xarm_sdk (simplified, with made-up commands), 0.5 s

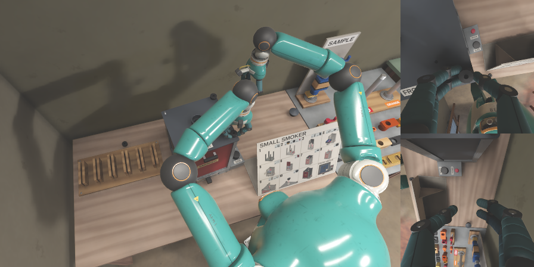R 537 -237 386, 1 0 -100, 98 -22 1, 35, tips 0 -27 145, 12 25 147, -12 25 147. L 432 -68 348, 0 0 -100, -58 -82 0, 18, tips 0 18 145, 12 -18 146, -12 -17 145. Base. Camera 154 310 1109, 40 -31 -86, -60 -80 1
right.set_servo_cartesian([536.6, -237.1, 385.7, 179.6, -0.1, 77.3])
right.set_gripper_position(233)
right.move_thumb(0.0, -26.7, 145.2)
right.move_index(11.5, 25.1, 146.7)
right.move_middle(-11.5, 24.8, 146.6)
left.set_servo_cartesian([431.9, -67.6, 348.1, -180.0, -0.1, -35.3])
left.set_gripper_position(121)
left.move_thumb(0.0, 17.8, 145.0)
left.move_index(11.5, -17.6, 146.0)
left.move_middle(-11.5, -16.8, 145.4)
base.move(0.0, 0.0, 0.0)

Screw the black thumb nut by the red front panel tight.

right.set_servo_cartesian([537.0, -236.9, 385.6, 179.6, -0.1, 77.4])
right.set_gripper_position(235)
right.move_thumb(0.0, -26.4, 145.1)
right.move_index(11.5, 24.9, 146.8)
right.move_middle(-11.5, 24.9, 146.5)
left.set_servo_cartesian([433.2, -66.1, 347.8, -180.0, 0.1, -78.8])
left.set_gripper_position(12)
left.move_thumb(0.0, 1.6, 138.9)
left.move_index(11.5, -5.3, 142.1)
left.move_middle(-11.5, -8.7, 142.3)
base.move(-0.1, -0.1, 0.0)
